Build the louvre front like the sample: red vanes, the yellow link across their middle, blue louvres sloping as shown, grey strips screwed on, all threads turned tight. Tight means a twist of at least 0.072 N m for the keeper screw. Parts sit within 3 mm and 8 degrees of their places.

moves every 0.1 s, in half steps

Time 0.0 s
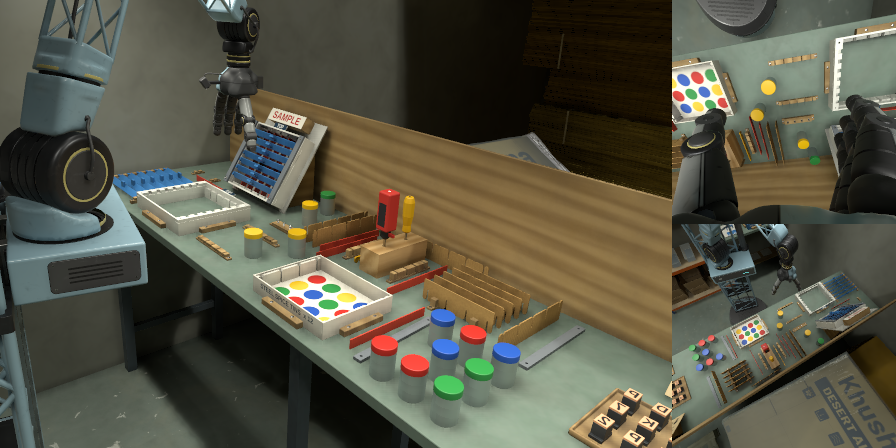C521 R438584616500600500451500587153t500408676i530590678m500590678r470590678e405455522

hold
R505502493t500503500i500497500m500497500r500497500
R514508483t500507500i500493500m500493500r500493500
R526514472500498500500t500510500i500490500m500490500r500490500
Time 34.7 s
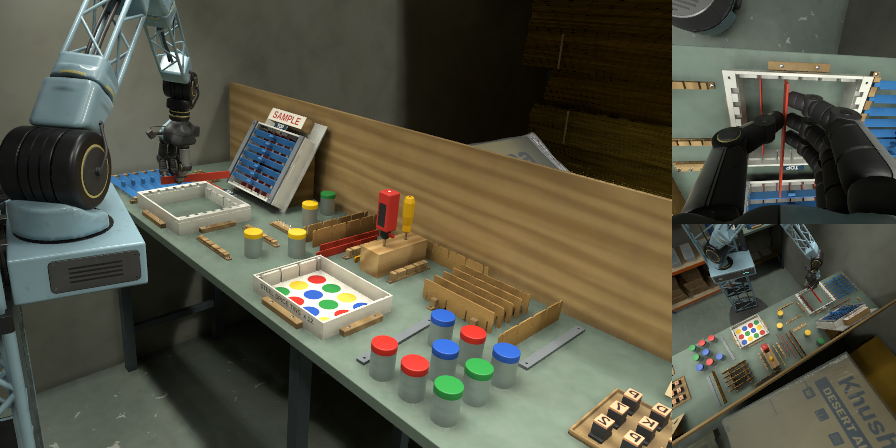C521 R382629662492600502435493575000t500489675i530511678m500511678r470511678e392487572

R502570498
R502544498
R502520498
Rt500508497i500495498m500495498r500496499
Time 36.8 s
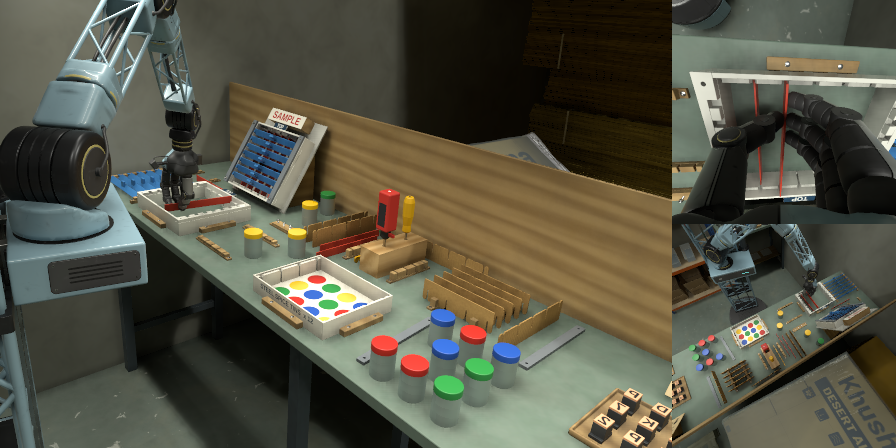C521 R384651662493600504435492575000t500489676i530511678m500511678r470511678e393497579

R498536498504500496500
R498536498t500509496
R498528498i500496499
R500514498502500500500
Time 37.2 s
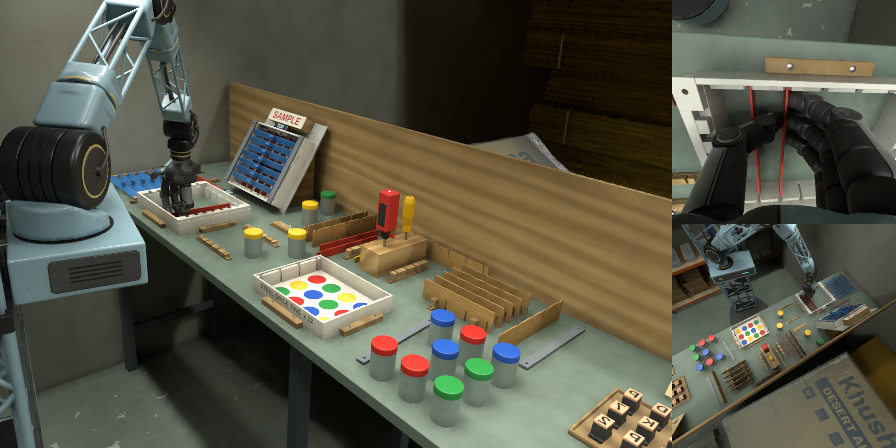C521 R384658661494600505435492575000t500489676i530511678m500511678r470511678e391501582

hold
R500500500
hold
Rt500507498i500497499m500496499r500496499
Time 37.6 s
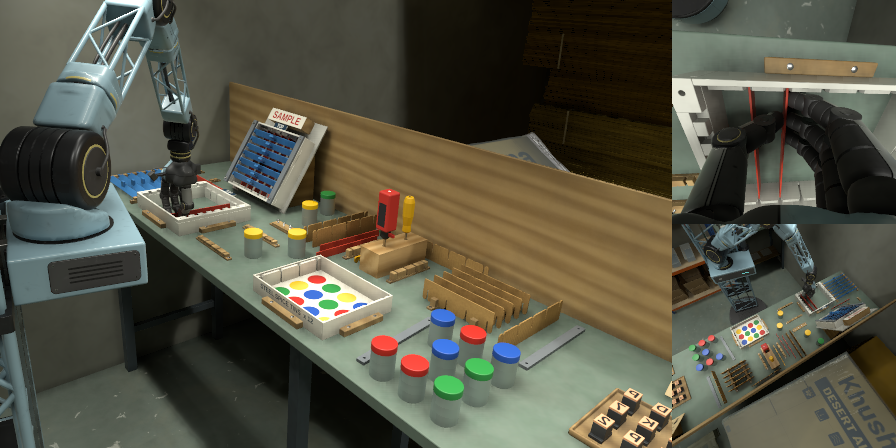C521 R384659661494600506435492575000t500489676i530511678m500511678r470511678e391501582

Rt500502499i500499499m500499499r500499499
Rt500499500i500501500m500501500r500501500
hold
Rt500499500i500501500m500501500r500501500
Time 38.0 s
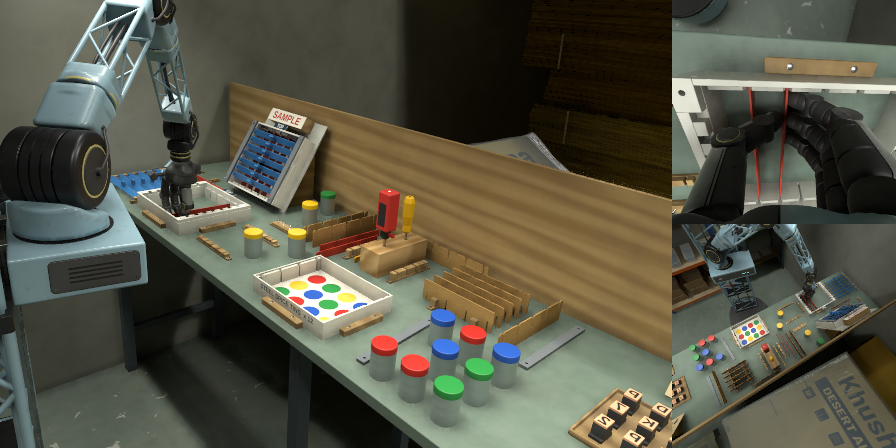C521 R384659661494600506435492575002t500487676i530512678m500512678r470512678e391501582

Ri500501500m500501500r500501500
Rt500497500i500503500m500503500r500503500
Rt500491499i500506500m500506500r500506500
Rt500489500i500509500m500510500r500510500
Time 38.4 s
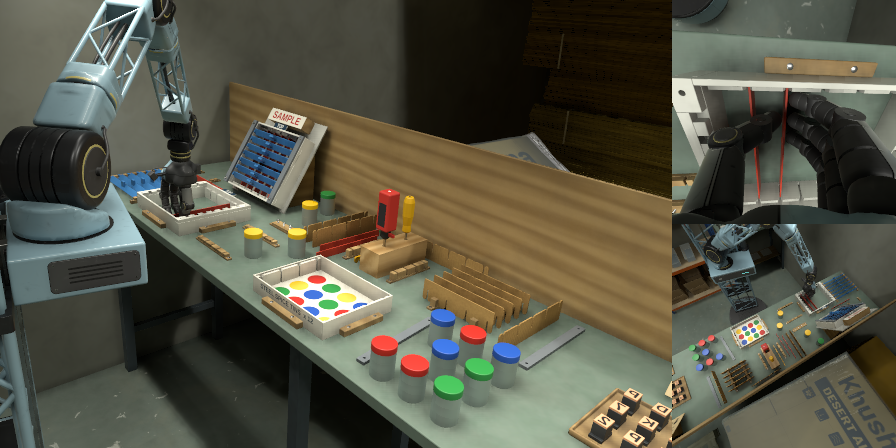C521 R384659661494600506435492575010t500483676i530516678m500516678r470516678e391501582

Rt500488500i500511500m500512500r500512500
Rt500488500i500512500m500512500r500512500
Rt500488500i500512500m500512500r500512500
Rt500483500i500512500m500512500r500512500
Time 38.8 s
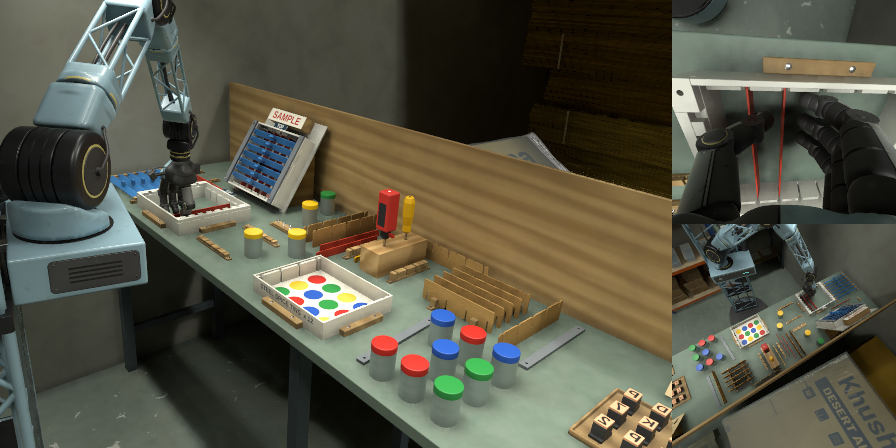C521 R383658662494600506435492575034t500474675i530530678m500530678r470530678e391501582

Rt500478500i500511500m500512500r500512500
Rt500473500i500511500m500512500r500512500
Rt500471500m500508500r500508500
Rt500471501m500504500r500504500
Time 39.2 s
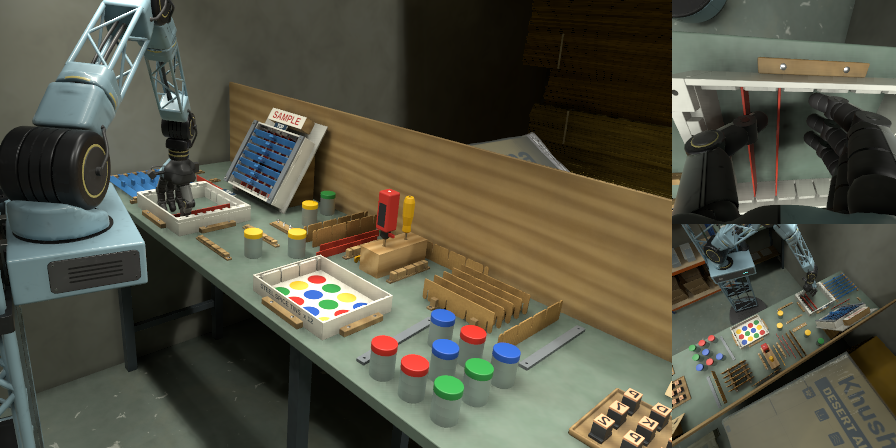C521 R382658663494600506435491575055t500465673i530541678m500543678r470543678e391501582

R511504489t500471501
R515506487t500471501
R515508487t500470501i500501500
Rt500469501
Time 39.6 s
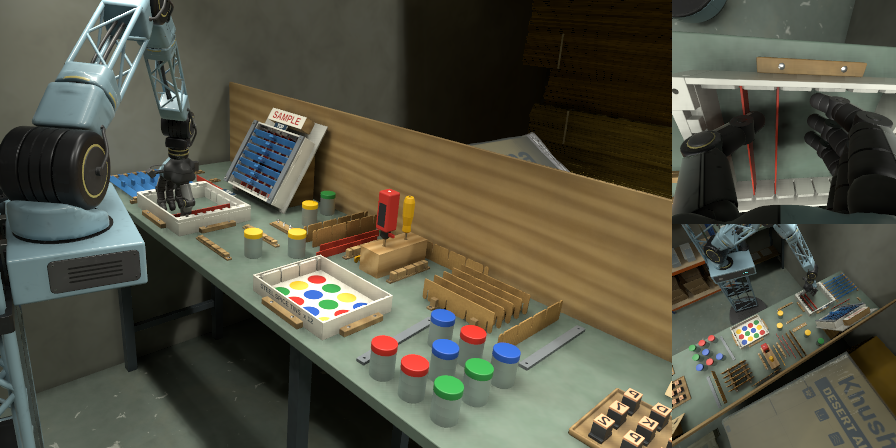C521 R382657663495600506434492575058t500462673i530542678m500543678r470543678e390501582

Rt500467501
Rt500466501
R515510485t500465501
R516508482t500465501
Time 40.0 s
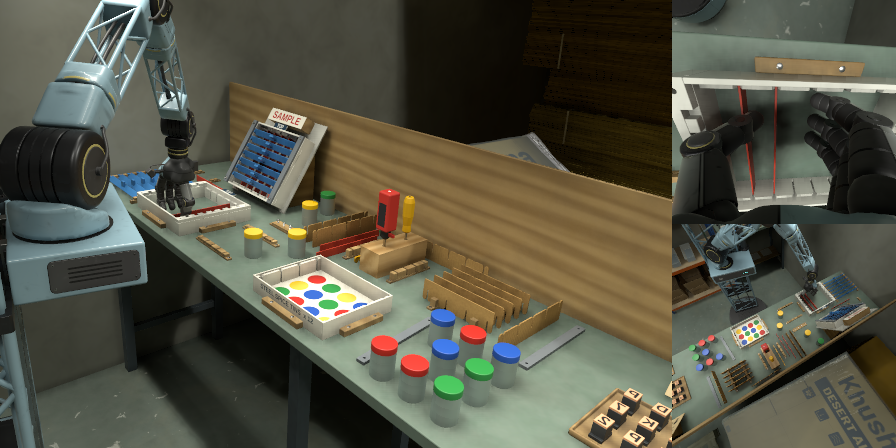C521 R381657664495600506434492575061t500459674i530543678m500543678r470543678e390501582

R516496482t500464500
R518480482t500464500
R518452482t500464499
R518426482e503452464
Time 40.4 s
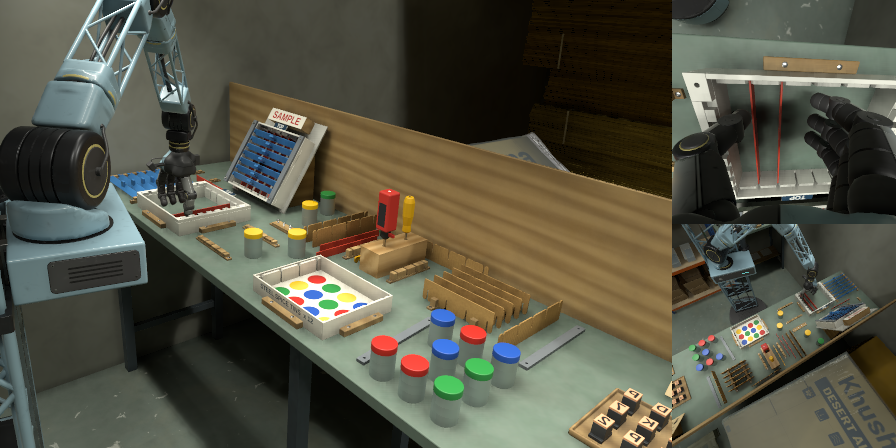C521 R384650662495600506435492575086t500434676i530543678m500543678r470543678e391497579

R521408486t500495500e504442455
R529402483t500521501
R555426469498500498500t500526501
R582460454t500520500
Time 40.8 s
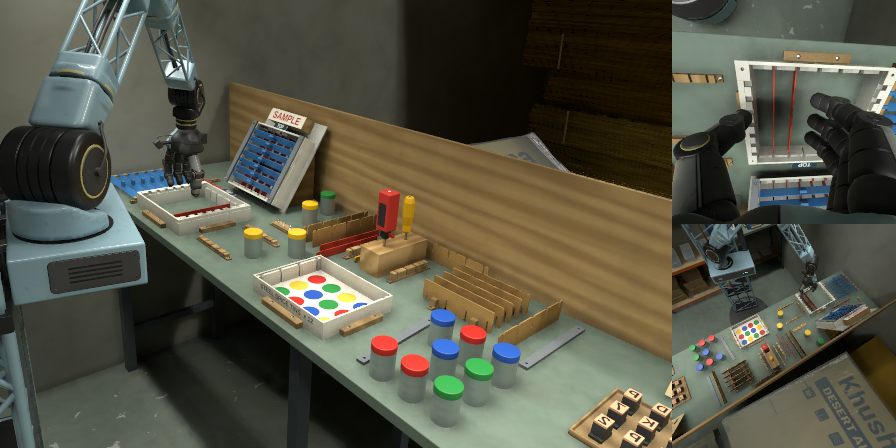C521 R393633656495600506435492575073t500447676i530543678m500543678r470543678e393485569

R598488449496500498500
R604496446
R603500444498500498500t500503500
R604498446498500498500
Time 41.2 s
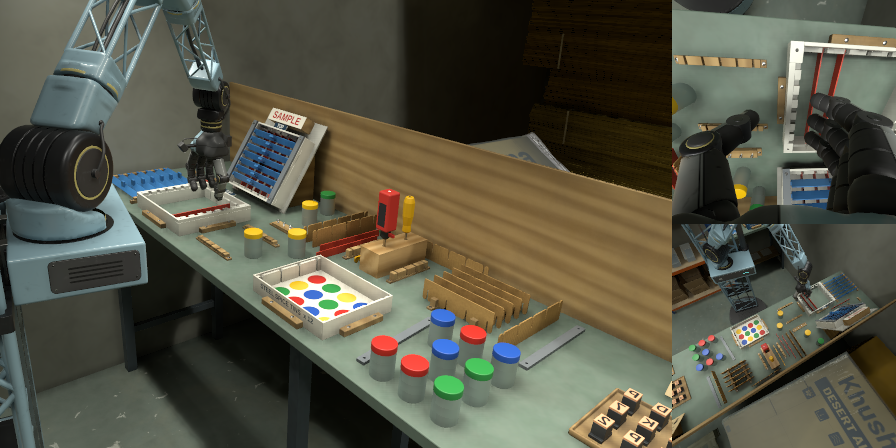C521 R414632645496600505434494575066t500454676i530543678m500543678r470543678e404480563

R602500447496500498500
R602500447
R602500447498500496500e538490476
R601500445e536492477
